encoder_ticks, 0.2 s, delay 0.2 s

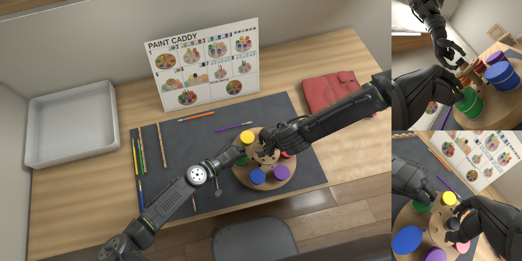R joints 95 26 -127 118 51 -62 107, 409 -67 134, -26 -1 -96, 96 2 -26, 40, tips 12 13 105, 20 65 105, 5 66 105, -8 34 55, -18 33 48. L joints 26 43 -67 101 121 -13 -83, 416 17 84, 21 -53 -82, -31 76 -57, 3, tips 13 -33 103, 20 -48 105, 5 -48 105, -8 -34 55, -18 -33 50. Torso joints 787. Base. Camera 195 154 894, 40 0 -91, -22 -97 -9
3126,2340,602,3396,2629,1345,3262,40,12,13,105,20,65,105,5,66,105,-8,34,55,-18,33,48,2340,2541,1285,3193,3420,1902,1108,3,13,-33,103,20,-48,105,5,-48,105,-8,-34,55,-18,-33,50,787,0,0,2048

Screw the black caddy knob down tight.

3125,2340,603,3395,2631,1343,3267,18,12,25,105,20,53,105,5,53,105,-8,34,55,-18,33,50,2333,2534,1289,3181,3420,1898,1100,27,11,-9,106,20,-49,105,5,-49,106,-8,-34,55,-18,-33,50,786,0,0,2048
